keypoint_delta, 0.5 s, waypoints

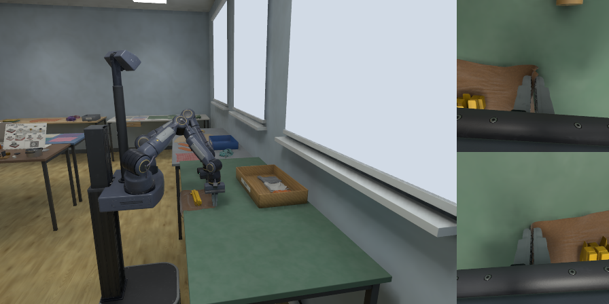R -77 671 1435, 0 100 0, -98 0 -20, 2. L -127 671 1670, 0 100 0, 98 0 20, 5. Base. Camera 688, 0 25 97, 100 0 0

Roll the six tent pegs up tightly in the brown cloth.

R515500504506500501498500499 L516500504496500499504500501 B500500500
